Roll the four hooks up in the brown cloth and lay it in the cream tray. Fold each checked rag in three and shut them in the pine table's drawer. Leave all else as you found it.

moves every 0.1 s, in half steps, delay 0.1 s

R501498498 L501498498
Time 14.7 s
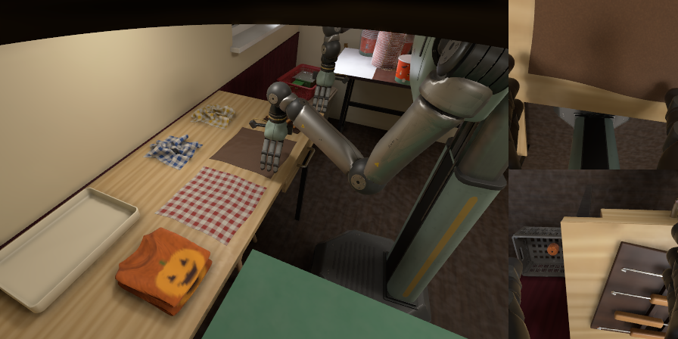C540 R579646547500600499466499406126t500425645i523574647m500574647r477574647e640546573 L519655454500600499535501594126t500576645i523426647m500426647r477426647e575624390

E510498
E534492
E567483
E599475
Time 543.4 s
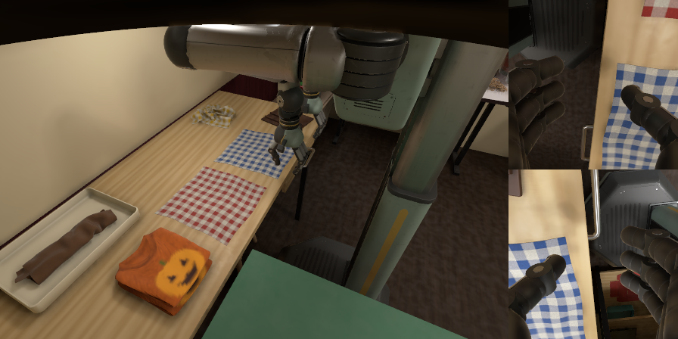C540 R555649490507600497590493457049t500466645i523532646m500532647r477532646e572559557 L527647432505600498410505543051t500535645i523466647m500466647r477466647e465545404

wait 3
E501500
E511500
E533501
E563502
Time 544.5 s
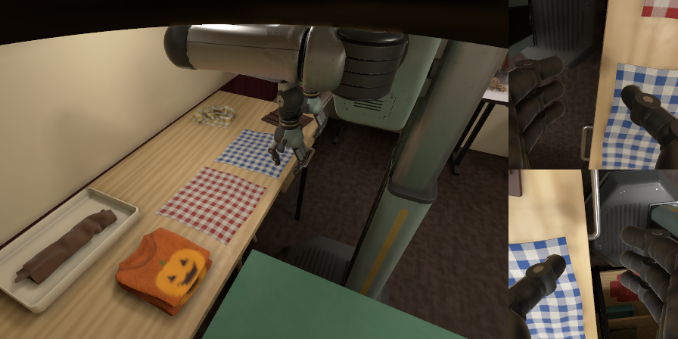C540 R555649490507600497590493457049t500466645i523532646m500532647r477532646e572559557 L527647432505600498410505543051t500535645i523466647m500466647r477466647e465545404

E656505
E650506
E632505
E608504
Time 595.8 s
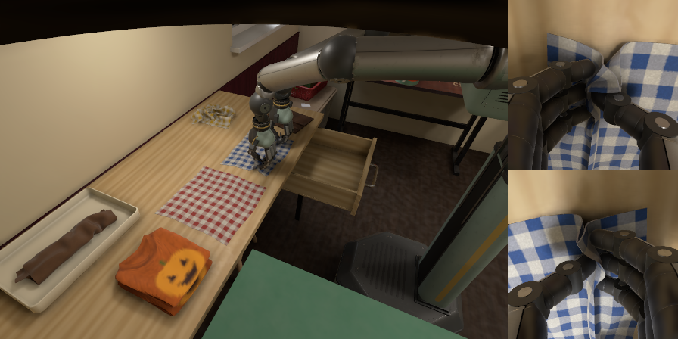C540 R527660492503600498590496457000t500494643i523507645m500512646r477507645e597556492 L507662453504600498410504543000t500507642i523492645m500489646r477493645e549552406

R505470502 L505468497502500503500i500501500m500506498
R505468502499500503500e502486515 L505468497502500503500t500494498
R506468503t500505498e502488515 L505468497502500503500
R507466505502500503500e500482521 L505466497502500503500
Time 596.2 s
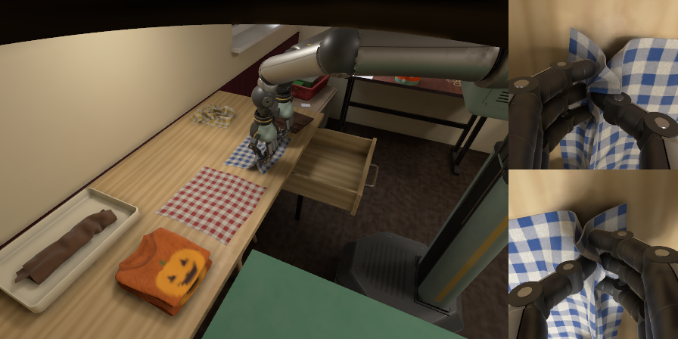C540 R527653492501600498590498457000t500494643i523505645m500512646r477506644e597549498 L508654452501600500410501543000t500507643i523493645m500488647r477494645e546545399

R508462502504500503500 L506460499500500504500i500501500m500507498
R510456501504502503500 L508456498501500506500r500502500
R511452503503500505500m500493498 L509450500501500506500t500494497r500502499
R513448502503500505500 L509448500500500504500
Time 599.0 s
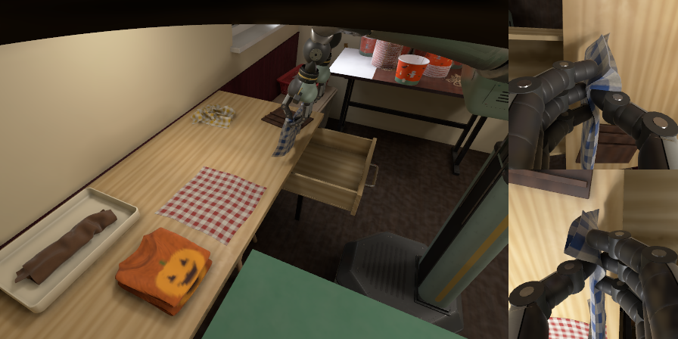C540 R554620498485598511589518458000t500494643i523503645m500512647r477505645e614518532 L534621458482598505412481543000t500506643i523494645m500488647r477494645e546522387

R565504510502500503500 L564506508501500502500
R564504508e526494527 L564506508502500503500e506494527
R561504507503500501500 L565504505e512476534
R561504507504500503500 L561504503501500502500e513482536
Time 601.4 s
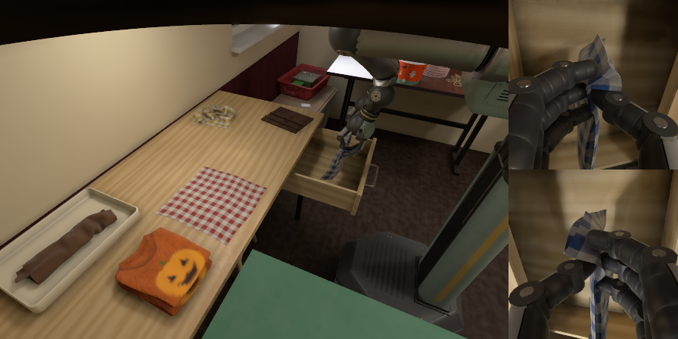C540 R604651499480597515588525459000t500494643i523503645m500512647r477505645e626541549 L584652459474596507414474543000t500506643i523494645m500488647r477494645e554542419

Lm500508497r500502500
hold
hold
Lr500503499
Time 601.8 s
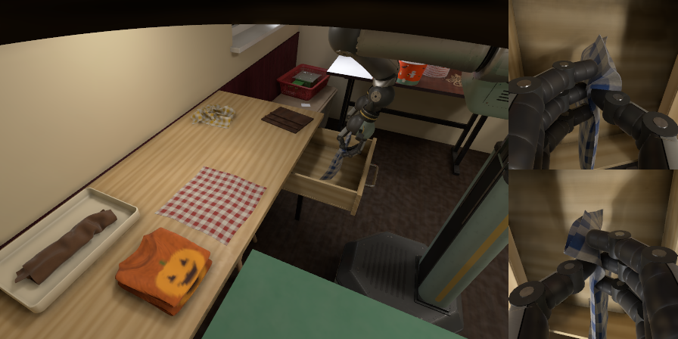C540 R604651499480597515588525459000t500494643i523503645m500512647r477505645e626541549 L584653459474596507414474543000t500507643i523494645m500489647r477494645e554542419

Lt500492497i500501500
hold
hold
Lm500509497
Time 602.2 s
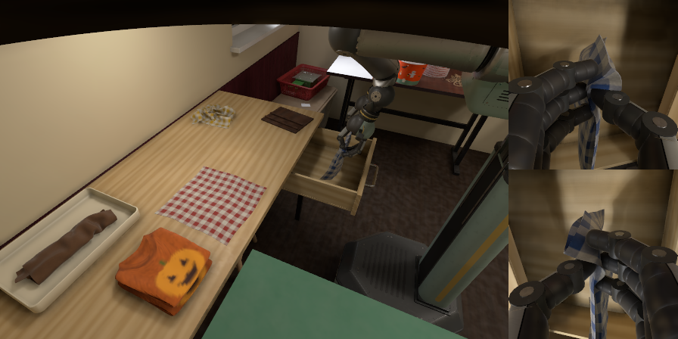C540 R604651499480597515588525459000t500494643i523503645m500512647r477505645e626541549 L584652459474596507414474543000t500506644i523495645m500488647r477495645e554542419

hold
L503498496t500492496i500501499
R509498495 L510498492499500498500r500503499
R519500489499500498500 L518500488
R528500485498500497500 L527500483499500498500
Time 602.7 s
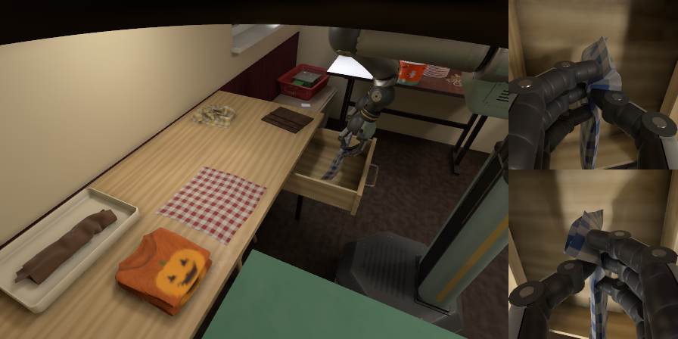C540 R605651498480597514588525459000t500494643i523503645m500512647r477505645e626541549 L585652458475597506413475543000t500506644i523496644m500488648r477495645e554542419

R533500482 L532500480498500497500
R533500482501500497500 L535500481498500497500
R531502483500500496500 L535502481498500497500e507504512
R526502485498500497500 L527502483
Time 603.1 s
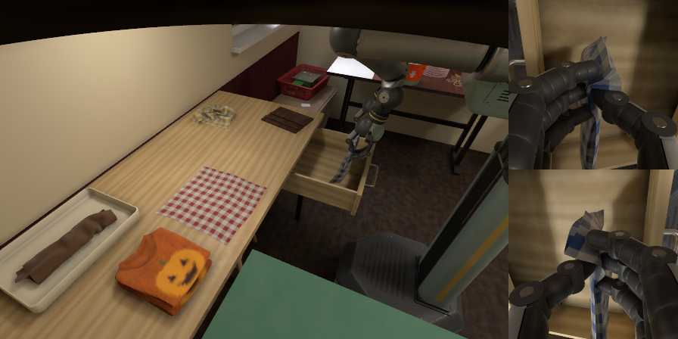C540 R611652495482597514588522459000t500494643i523503645m500512647r477505645e624543547 L592653455477597505413477543000t500506644i523496644m500488648r477495645e555543421

R519502489498500497500 L518502488498500497500
R507506496 L506504494
R498510501 L496508500
R489514504 L487514505
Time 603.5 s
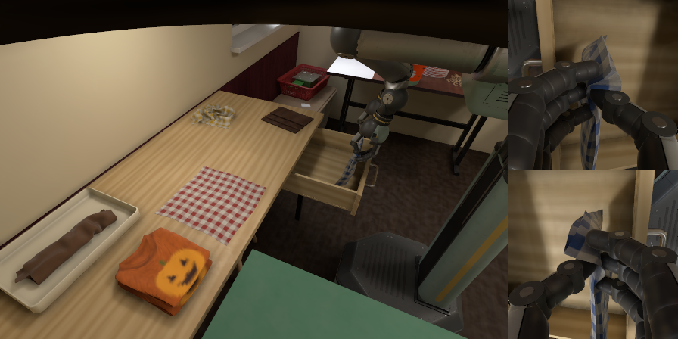C540 R614653493484598513589520458000t500494643i523503645m500512647r477505645e624545547 L595654453479598504412479544000t500506644i523496644m500488648r477495645e556544422

R482518508 L482518508
R479520512 L479520507
R476520511 L475520509
R475518512 L474518510501500502500
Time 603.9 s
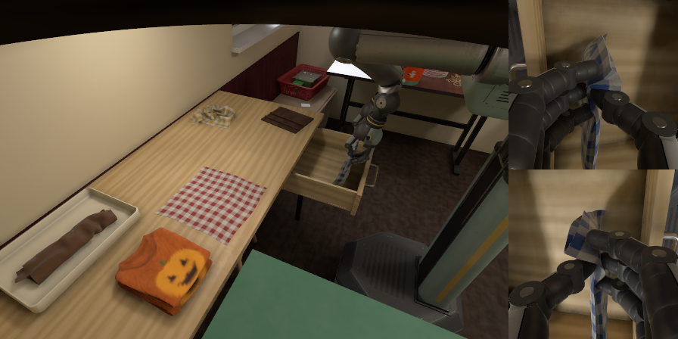C540 R610657495484598513589520458000t500494643i523503645m500512647r477505645e625547548 L591658455479598504412480544000t500506644i523496644m500488648r477495645e555546420

R475516512501500502500 L474518510502500503500
R473516513502500503500e517526511 L472518511
R471516514502500503500e520530512 L470516512502500503500
R470516516502500503500e513518507 L468516513
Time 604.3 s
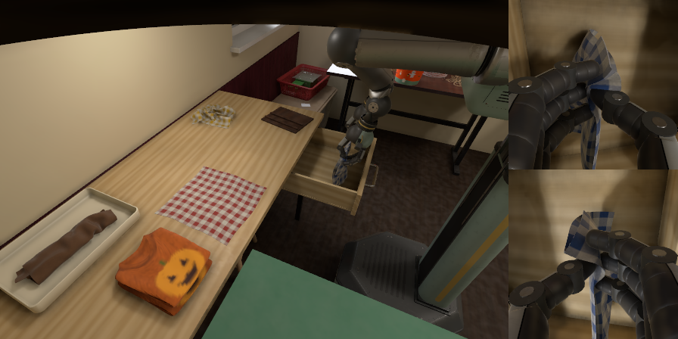C540 R604661498483598513588521458000t500494643i523503645m500512647r477505645e627550549 L585662458478597505413478544000t500506644i523496644m500488648r477495645e554548419

R469514515502500503500e504506503 L468516513502500503500
R471516514502500503500e503508501 L468516513502500503500
R471518514503500505500e501508502 L468516513503500505500
R471518514501500506500 L468518513503500505500
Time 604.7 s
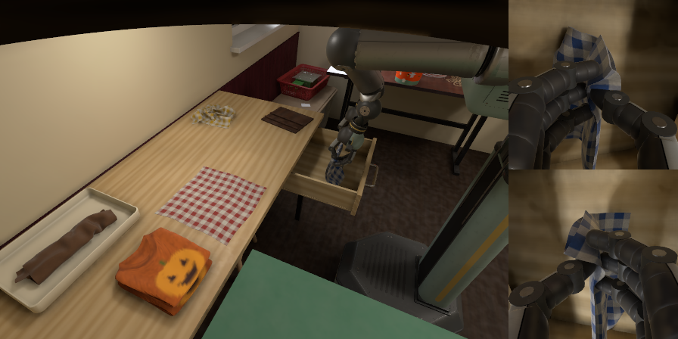C540 R597665501481597515588523459000t500494643i523503645m500512647r477505645e628553550 L578666461476597506413475543000t500506644i523496644m500488648r477495645e554550418

R471518514503500505500 L470518512503500505500
R474518515503500505500 L472518511
R473516513503498505500 L472516511502500503500
R475516512 L472516511503500505500
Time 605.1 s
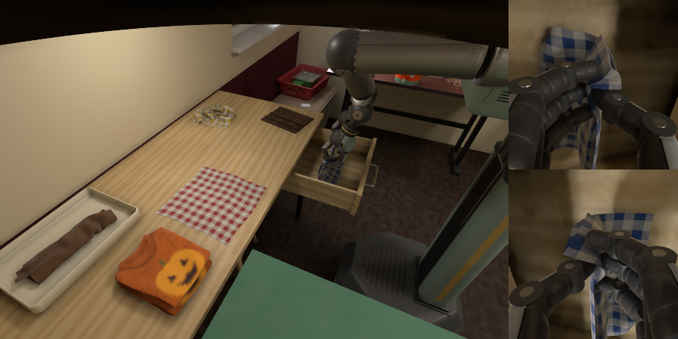C540 R591670504478596516587527459000t500494643i523503645m500512647r477505645e628555549 L572670464473596507414472543000t500506644i523496644m500488648r477495645e554552417

R476514511502500503500 L475516512503500505500
R477514513502500503500 L476516511502500503500e497526486
R476514511500500504500 L477514508502500503500e495526482
R478514510500500504500 L476514506502500503500
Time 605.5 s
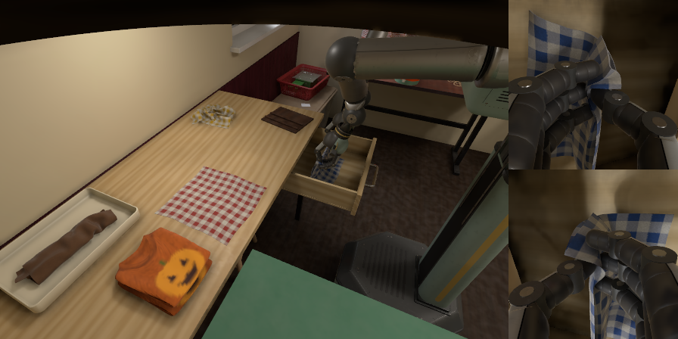C540 R585674507475595517587530460000t500494643i523503645m500512647r477505645e628558548 L566674467470595509415469543000t500506644i523496644m500488648r477495645e554557416

R480512509503500505500 L477512508503500505500
R483510507 L482510508
R488508507502500503500e504514500 L485508506502500503500
R493504504 L492504502
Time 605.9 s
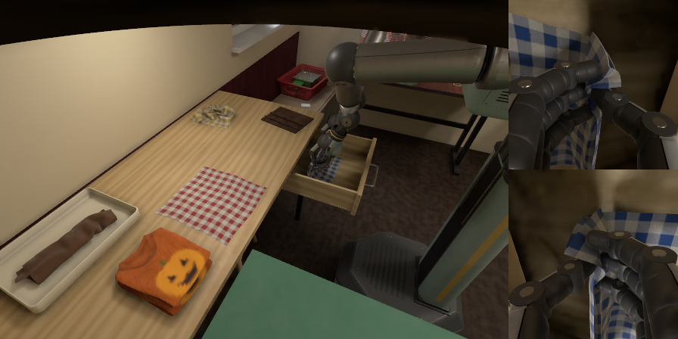C540 R581676509472594518586533460000t500494643i523503645m500512647r477505645e628560548 L562677469468594510416466542000t500506644i523496644m500488648r477495645e555559416

hold
hold
R507500496 L506502494
R512502493501500502500 L510504492501500502500
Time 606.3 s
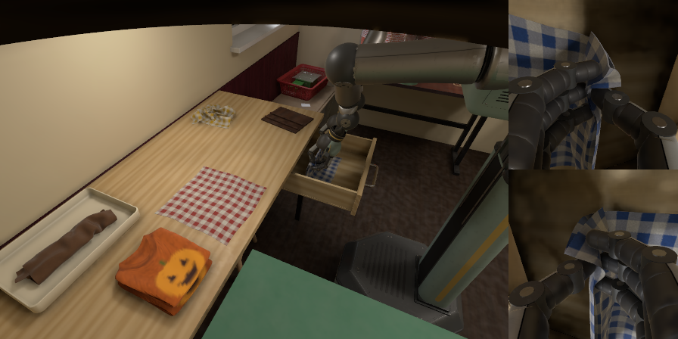C540 R581677509472594518586533460000t500494643i523503645m500512647r477505645e628560548 L561677469467594510416466542000t500506644i523496644m500488648r477495645e555559416

R516504491 L512504493
R518504492501500502500 L514504492501500502500
R518504492 L514504492501500502500
R517506490501500502500 L513506491501500502500e500516491
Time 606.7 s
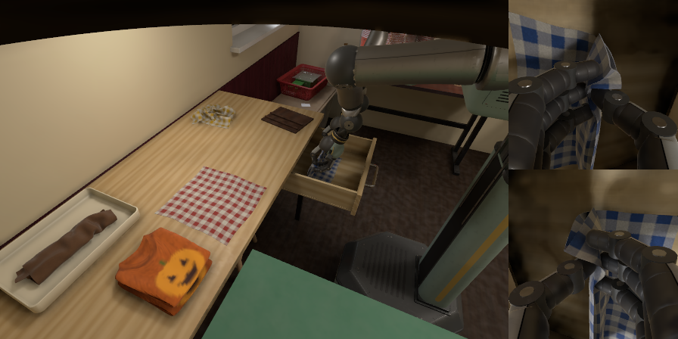C540 R584678508471594519585534460000t500494643i523503645m500512647r477505645e629562548 L564679468466594511416465542000t500506644i523496644m500488648r477495645e555560416

R517510490 L513508491501500502500e501528486
R519510489502498503500e514522504 L513510491502500503500e502528487
R519512489e521530505 L511512491
R518514492502500503500e519526505 L514514492502500503500
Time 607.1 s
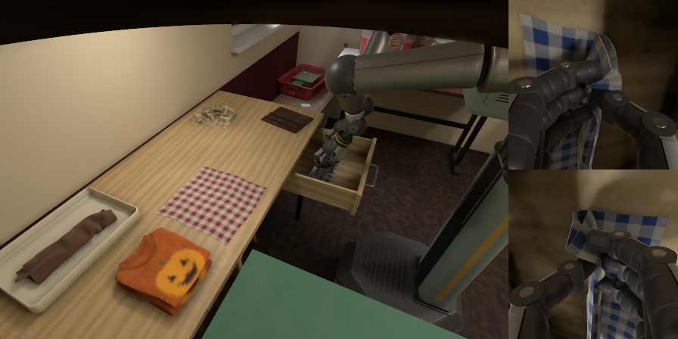C540 R588680506469593519585536461000t500494643i523503645m500512647r477505645e630565548 L567681467465593512417463542000t500506644i523496644m500488648r477495645e555565414

R515512494 L512512493
R513512495502500503500 L510512494501500502500
R507506496 L504506495501500502500
hold
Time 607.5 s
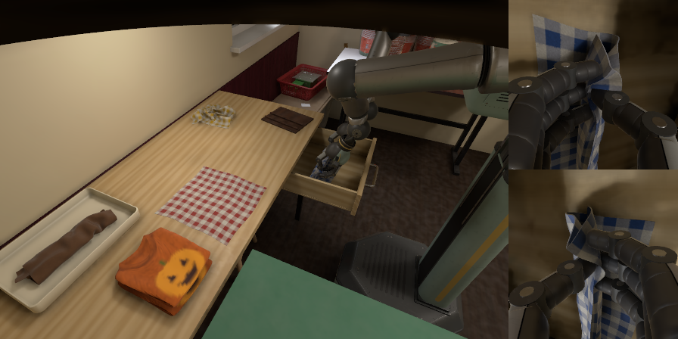C540 R590683505467592520584538462000t500494643i523503645m500512647r477505645e633569549 L569684466463592512418461542000t500506644i523496644m500488648r477495645e557568415

L501498497
hold
R502498499
R507502496 L504504495501500502500
R512508493501500502500 L510508492
R515512494502500503500 L514512492502500503500
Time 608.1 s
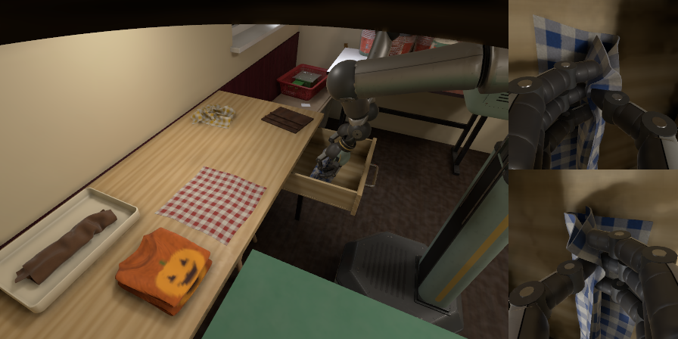C540 R591684504467592520584538462000t500494643i523503645m500512647r477505645e633570548 L570685465462592513418461542000t500506644i523496644m500488648r477495645e557569415

R517514493502500503500 L514514492e507526492
R517514490e508518498 L514516492502500503500e506532485
R517514490502500503500e514522501 L513514491e507528487
R515512494e517520502 L511512491502500503500
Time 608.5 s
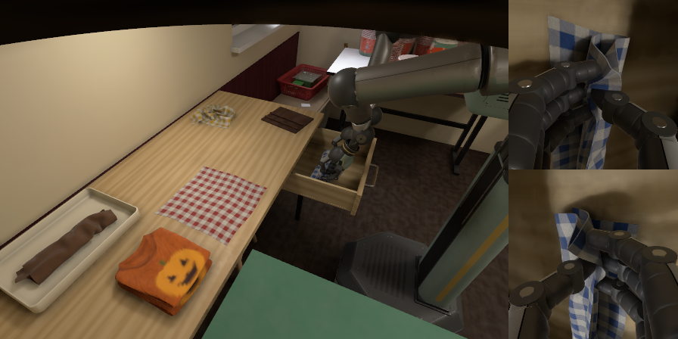C540 R594687503466591521583540462000t500494643i523503645m500512647r477505645e634573548 L572688464461591514419459542000t500506644i523496644m500488648r477495645e558574414

R512512493502500503500e514518501 L511512491502500503500
R512510493 L511512491502500503500
R513510495502500503500 L510510492502500503500
R510508494e505510497 L510508492502500503500
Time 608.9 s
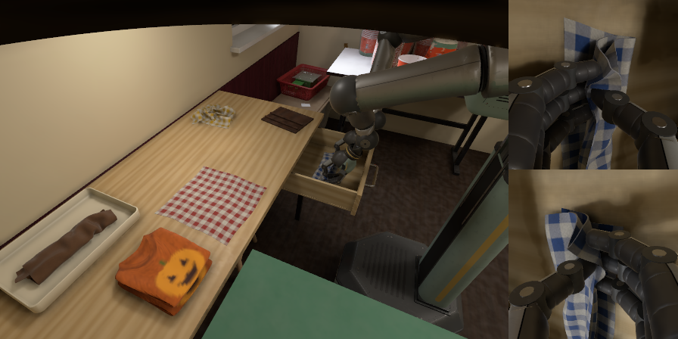C540 R597690502464590523582542462000t500494643i523503645m500512647r477505645e637577548 L575690463459590515420456541000t500506644i523496644m500488648r477495645e560577413

R509508495502500503500e510510501 L510508492502500503500
R510508497500500504500e513510502 L509508495e507514496
R510506497502500503500e511508503 L507506496501500502500e504518491
Re505506502
